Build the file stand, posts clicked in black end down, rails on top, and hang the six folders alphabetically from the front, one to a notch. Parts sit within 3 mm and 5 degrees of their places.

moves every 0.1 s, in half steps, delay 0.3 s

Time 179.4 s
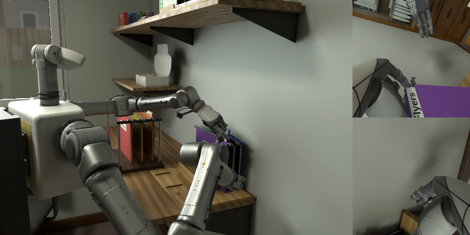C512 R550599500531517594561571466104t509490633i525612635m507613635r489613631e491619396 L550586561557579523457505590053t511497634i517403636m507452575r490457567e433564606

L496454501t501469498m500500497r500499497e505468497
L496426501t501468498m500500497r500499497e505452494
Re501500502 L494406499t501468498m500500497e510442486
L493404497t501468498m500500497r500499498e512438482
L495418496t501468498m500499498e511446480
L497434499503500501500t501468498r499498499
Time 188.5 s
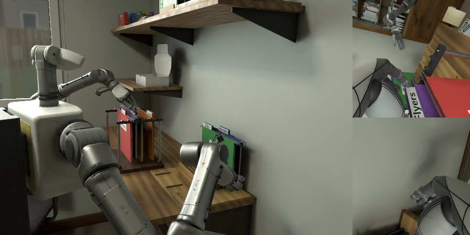C512 R550599501531518593561571466104t509490633i525612635m507613635r489613631e491620396 L443575629556579525456503590054t511498634i517403636m507451567r489454561e324563634

L499500498t497469498
Lt497469498
Lt497469497
Lt497469497
L496494498t497469497
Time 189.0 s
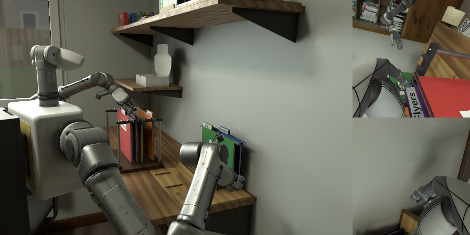C512 R549599501531517593561571466104t509490633i525612635m507613635r489613631e491620396 L443578629556579525456503590054t511497634i517403636m507451567r489454561e324565634

L497490499t497469498
L497490499t497469498
L497494499t497469498
L497500499t497469497
L497504499t497469497
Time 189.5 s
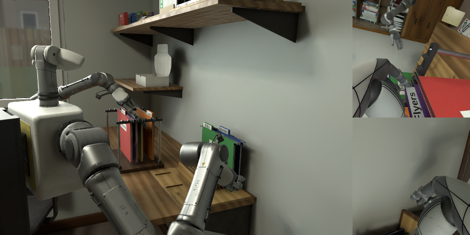C512 R550599501531518593561571466104t509490633i525612635m507613635r489613631e491620396 L443577629556579525456503590054t511497634i517403636m507451567r489454561e324564634

Lt497469497
L498500497t497469497
Lt497469497
Lt497469498
L499500498500500500500t498477499i502524499
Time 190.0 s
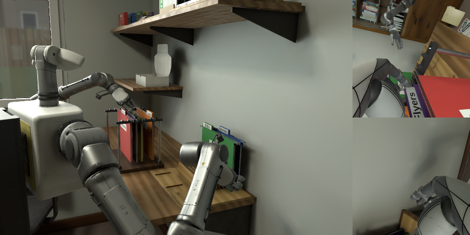C512 R550599501531517593561571466104t509490633i525612635m507613635r489613631e491620396 L443578629556579525456503590054t511497634i517403636m507451567r489454561e324565634

L497498499t499492500i501508500
L497498499t500501500i500499500
hold
Lt500501500
Li500500501
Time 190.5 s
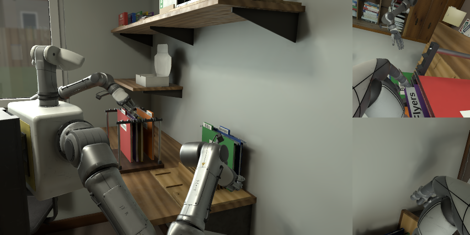C512 R550599501531517593561571466104t509490633i525612635m507613635r489613631e491620396 L443578629557579525456504589055t511498634i517402635m507451567r489454561e324565634

L499494498t500502500i500498500
L499476498t499506500i500494500m500501504r500501503
L506458498t499509500i500491499m500502507r501502506
L534448494497500499500t499506500m500502508r501503507
L565448492m500501508r500502507
L590460490496500501500e606496527
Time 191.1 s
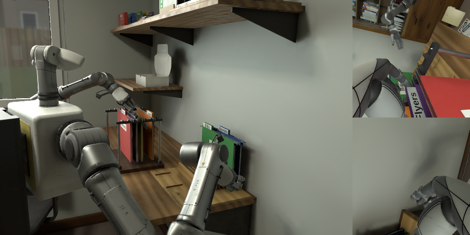C512 R550599501531517593561571466104t509490633i525612635m507613635r489613631e491620396 L443575629556579525456503590064t510504634i517396636m507452570r489454562e326564634

L598474487496500501500m500499504r500500503e611502521
L600486483497498499500e611508514
L599496478497498499500e607508507
L600500476
L600506476500500500500
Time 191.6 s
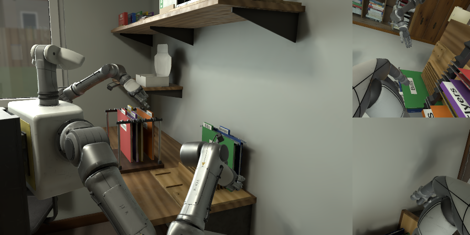C512 R550600501531518593561571466104t509490633i525612635m507613635r489613631e491619396 L464565627555580522456506589070t509508634i517391635m507453580r489457571e352564640

L598510477
L597512475500500500500
L597514472500502500500
L597514472
L597516475502500499500
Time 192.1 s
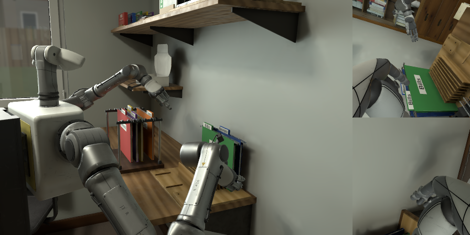C512 R550599501531518593561571466104t509490633i525612635m507613635r489613631e491620396 L491567621554581521455506589070t509508634i517391635m507453580r489457571e380564638

L597518475
L596518474501500502500e592488457
L594516475
L588514476
L576516480502500499500
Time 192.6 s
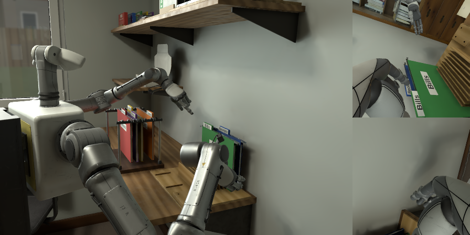C512 R550599501531518593561571466104t509490633i525612635m507613635r489613631e491619396 L518571613553582520456506590070t509508634i517391635m507453580r489457571e405563629

L556510486
L538506491
L515504497
L500502500
hold
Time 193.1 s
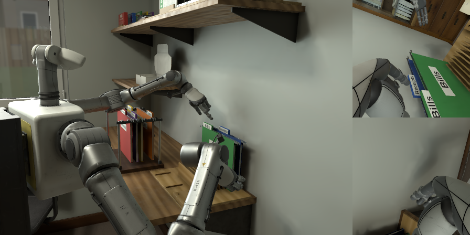C512 R550600500531517593561572466104t509490633i525612635m507613635r489613631e491619396 L538575608551583521457504590070t509508634i517391635m507453580r489457571e422560618

hold
L497498499
hold
hold
L497498502
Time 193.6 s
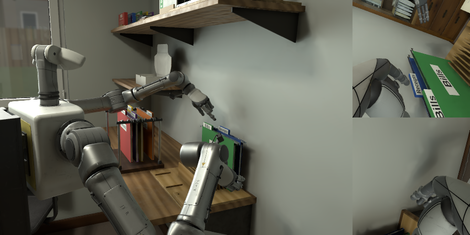C512 R550599501531517594561571466104t509490633i525612635m507613635r489613631e491619396 L540575608552583521457504590070t509508634i517391635m507453580r489457571e422560617

hold
hold
hold
L494512499
L493528500
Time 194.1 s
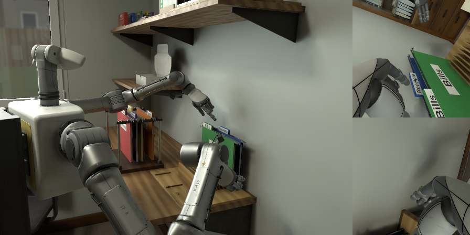C512 R550599501531517594561571466104t509490633i525612635m507613635r489613631e491619396 L540575608552583521457504590070t509508634i517391635m507453580r489457571e422560617

L494538502
L496538501t500498500i499504500
L497534499t501494500i499507500
L497526499i500507500
Lt501495500i500506500
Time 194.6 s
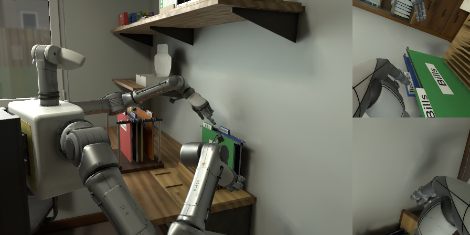C512 R550599501531517594561571466104t509490633i525612635m507613635r489613631e491619396 L539583608552583521457504590069t509508634i517392635m507453580r489457571e421565618

L494502499t501495500i500507500
Lt501495500i500507500
L496498501t500499500i500502500
Lt500489501i500512501m500500499r500500499
Lt501477501i501523500m500500496r500500497
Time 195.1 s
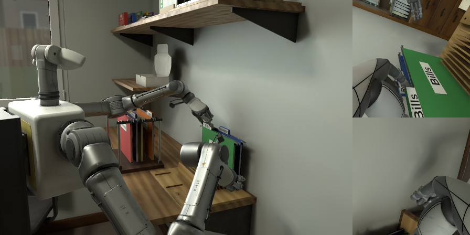C512 R550599500531517594561571466104t509490633i525612635m507613635r489613631e491619396 L539586608552583521457504590056t510500633i516402635m507453580r489457571e421568618

Lt501468499i502532498
Lt501468498m500500497r500500497
Lt501468498m500500497r500500497
Lt501468498m500500497r500500497
Lt501469498m500500497r500500497
Lt501469498i503532497m500500497r500499497
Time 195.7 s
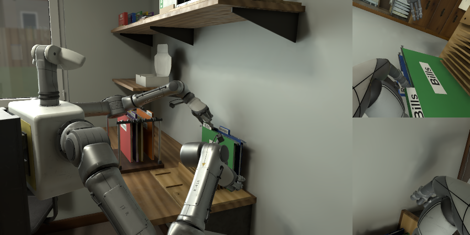C512 R550599500531517594561572466104t509490633i525612635m507613635r489613631e491619396 L539586608552583521457504590054t511498634i516403635m507453576r489457567e421568618

L497488499t501469498m500500497r500499497
L497468499t501469498m500500497r500499497
L497440499t501469498m500500497r500499498
Re501500502 L494414499t501469498m500499497e513442491
L493402497t501469498r500498499
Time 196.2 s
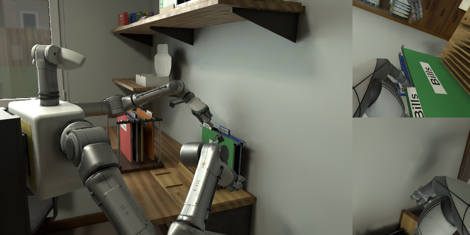C512 R550599501531517593561572466104t509490633i525612635m507613635r489613631e491619396 L540584608552583521457504590054t511498634i518403636m507452571r489456562e421566618

L493408497t501469498
L493424497t502469498
L496444501t502469498
L496466501t502469498
L496484501t502469498
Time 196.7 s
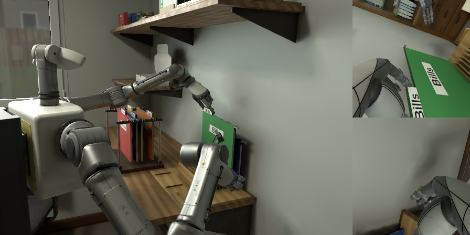C512 R550599500531517594561571466104t509490633i525612635m507613635r489613631e491619396 L540564608552583522456504590054t511498634i519404636m507451568r489453560e423554616

Lt503469498i500531496
L494496499496500498500t503469498
Lt503469498
Lt503468499
Lt503468499i500530497
